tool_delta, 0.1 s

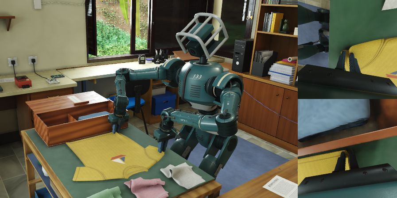R -168 736 1572, -19 95 24, 82 2 58, 13. L 91 737 1364, -11 99 13, -82 -1 -58, 13. Base. Camera 764, 1 32 95, 100 -3 0

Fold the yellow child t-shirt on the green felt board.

R500501504499500500499 L501499503501500500499 B500500500
